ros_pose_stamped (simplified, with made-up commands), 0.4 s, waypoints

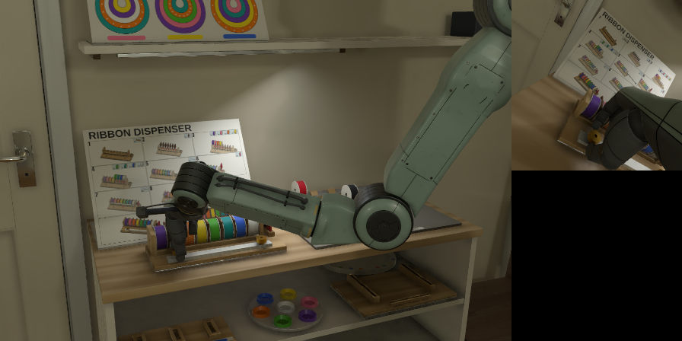R 630 295 44, 19 -9 -98, 89 -41 20, 15, tips 17 32 148, 24 80 150, 8 53 84, -13 50 76. Base. Camera -320 851 542, 74 -61 -28, -64 -77 0
pose: {position: {x: 0.6304, y: 0.2948, z: 0.0436}, orientation: {x: 0.839, y: 0.535, z: 0.056, w: 0.087}}
gripper: {position: 0.0151}
thumb: {thumb_x: 0.0170, thumb_y: 0.0322, thumb_z: 0.1482}
index: {index_x: 0.0237, index_y: 0.0797, index_z: 0.1501}
middle: {middle_x: 0.0081, middle_y: 0.0532, middle_z: 0.0840}
ring: {ring_x: -0.0135, ring_y: 0.0498, ring_z: 0.0756}
base: {forward: 0.0000, left: 0.0000, turn_left: 0.000}

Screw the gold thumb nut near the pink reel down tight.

pose: {position: {x: 0.6302, y: 0.2946, z: 0.0434}, orientation: {x: 0.839, y: 0.535, z: 0.056, w: 0.087}}
gripper: {position: 0.0000}
thumb: {thumb_x: 0.0038, thumb_y: 0.0446, thumb_z: 0.1476}
index: {index_x: 0.0362, index_y: 0.0681, index_z: 0.1490}
middle: {middle_x: 0.0080, middle_y: 0.0532, middle_z: 0.0840}
ring: {ring_x: -0.0135, ring_y: 0.0498, ring_z: 0.0757}
base: {forward: 0.0000, left: 0.0000, turn_left: -0.001}
